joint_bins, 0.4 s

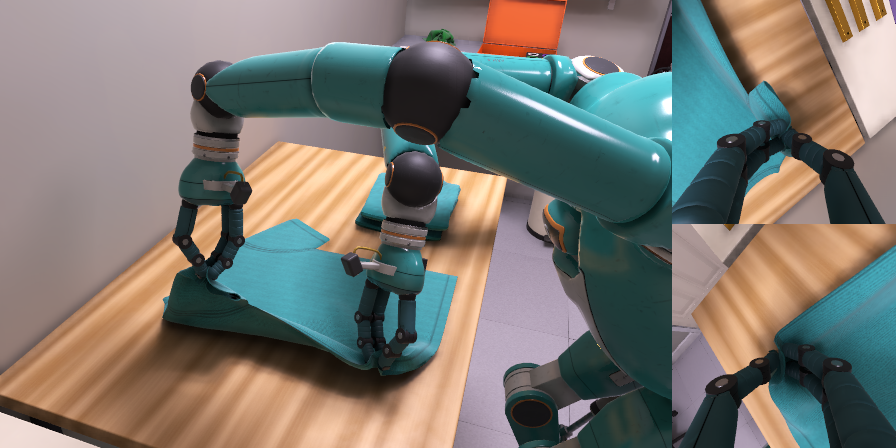R joints 128 18 -87 90 85 -54 154, 416 245 48, 9 44 -89, 64 -71 -28, 1, tips 0 -12 146, 12 5 147, -12 7 147. L joints 144 43 -122 61 -65 83 81, 662 207 133, 6 30 -95, 71 66 26, 0, tips 0 6 147, 12 -5 147, -12 -6 147. Torso joints 336. Base. Camera 403 811 572, 12 -86 -50, -99 -15 2

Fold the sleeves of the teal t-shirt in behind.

121 143 124 152 99 151 163 0 128 128 128 128 128 128 128 128 128 129 119 126 131 124 129 139 0 128 128 128 128 128 128 128 128 128 128 128 128 128
